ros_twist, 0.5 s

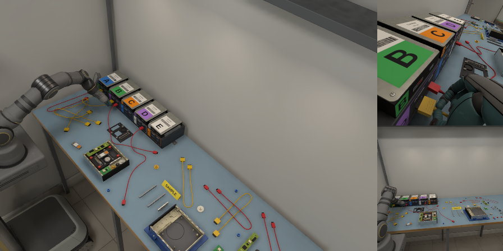R 621 63 34, 45 9 -89, -4 -99 -12, 0, tips 13 33 91, 16 45 92, 6 37 54. Base. Camera -26 -1078 1203, 54 45 -72, 71 -70 10

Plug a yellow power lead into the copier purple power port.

twist: {linear: {x: 0.003, y: 0.004, z: 0.001}, angular: {x: 0.00, y: 0.00, z: 0.00}}
gripper: {position: 0.000}
thumb: {thumb_x: 0.000, thumb_y: 0.004, thumb_z: -0.002}
index: {index_x: 0.000, index_y: -0.003, index_z: -0.002}
middle: {middle_x: 0.000, middle_y: 0.002, middle_z: -0.002}
cmd_vel: {linear: {x: 0.000, y: 0.000}, angular: {z: 0.000}}
